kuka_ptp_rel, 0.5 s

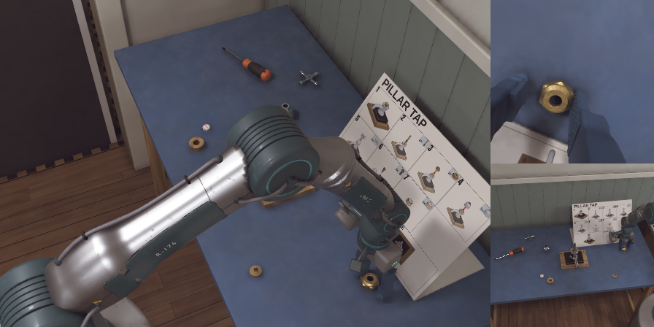R joints 19 60 85 0 35 -11, 616 -202 833, -1 0 -100, 14 99 0, 52. Torso joints 270. Base. Camera -28 -489 2000, 45 46 -77, 71 -71 -1

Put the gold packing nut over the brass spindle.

PTP_REL {A1 0.02, A2 0.06, A3 -0.05, A4 0.06, A5 0.03, A6 -0.08}
GRIP(11.9)
